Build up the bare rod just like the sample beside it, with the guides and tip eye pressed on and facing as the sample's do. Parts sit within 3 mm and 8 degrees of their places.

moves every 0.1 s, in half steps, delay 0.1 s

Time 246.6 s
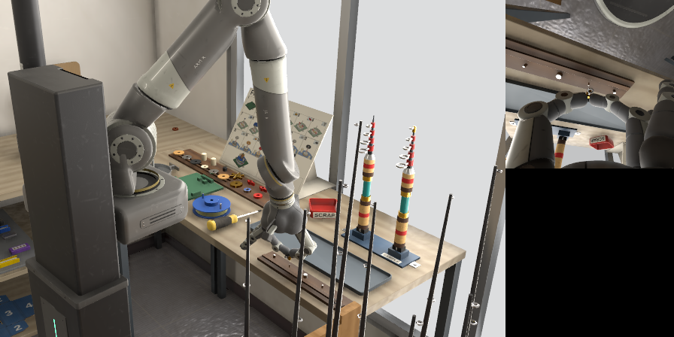C523 R524699581514597521417500555001t500484658i530618663m500509660r470619662e492536560

R509460507i500492505r500492506e461474520
R510460509i500492505r500492505e458476535
R511460511i500492505r500493505e458478535
R517452515i500492505r500496503e452478537
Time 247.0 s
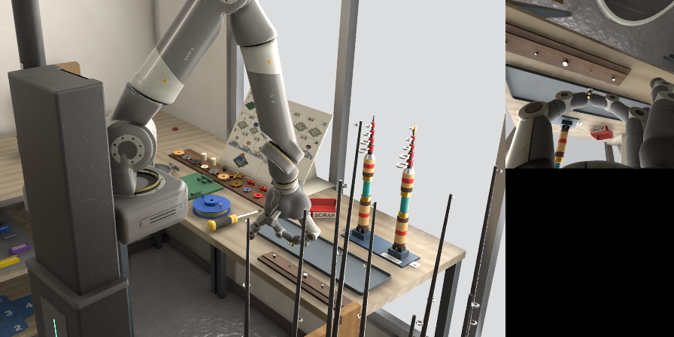C523 R526690582514597522416500555001t500485658i530609669m500509660r470611668e483530562

R529438523i500492505r500496502
R539426532i500493503r500501499
R542420535500502500500
R547416535
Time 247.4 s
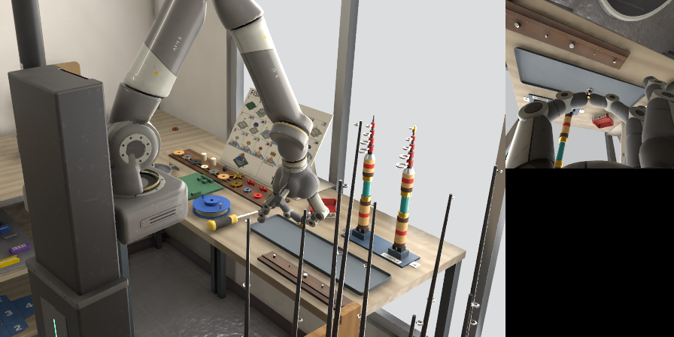C523 R531678586514597522416500555001t500485658i530600674m500509660r470603673e471525569

R547416535i500497501
R546416538
R546416538
R545416536
